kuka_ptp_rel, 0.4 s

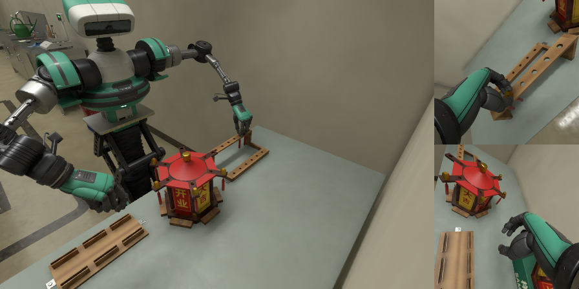R joints 58 56 -38 78 93 -81 -43, 543 -322 237, -1 2 -100, 56 83 1, 28, tips 15 25 124, 24 68 125, 6 68 125, -10 40 66, -21 40 60. L joints 73 91 -92 114 72 -35 16, 434 371 110, 0 0 -100, -97 26 0, 11, tips 15 -34 124, 24 -61 125, 6 -60 125, -9 -40 61, -21 -40 55. Torso joints 350. Base. Camera 1020 -428 689, -57 61 -55, 74 68 -1

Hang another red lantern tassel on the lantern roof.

R: GRIP(28.3)
L: PTP_REL {A1 1.35, A2 1.33, A3 2.18, A4 1.50, A5 2.50, A6 -3.14, A7 -1.33}
L: GRIP(0.0)
L: SET_ring({ring_x 0.0, ring_y -0.5, ring_z -1.5})
L: SET_little({little_x -0.3, little_y -1.1, little_z -2.2})
